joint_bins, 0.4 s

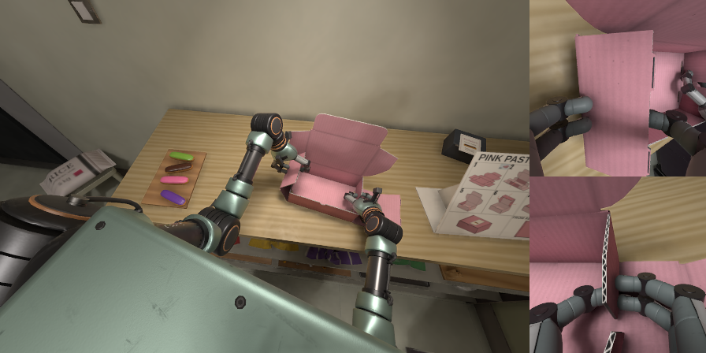R joints 2 -8 89 12 -39 73, 609 -142 18, 79 21 -58, 19 -98 -9, 0, tips 0 -10 129, 12 5 129, -12 6 130. L joints 23 -5 90 21 -102 100, 559 106 99, 15 -43 -89, -1 -90 44, 49, tips 0 33 130, 12 -33 131, -12 -34 130. Torso joints 766. Base. Camera 114 31 697, 52 23 -82, 41 -91 0

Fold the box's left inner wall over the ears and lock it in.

128 128 128 128 128 128 0 128 128 128 128 128 128 128 128 128 121 122 130 156 147 126 95 128 128 128 128 128 128 128 129 128 128 128 128 128
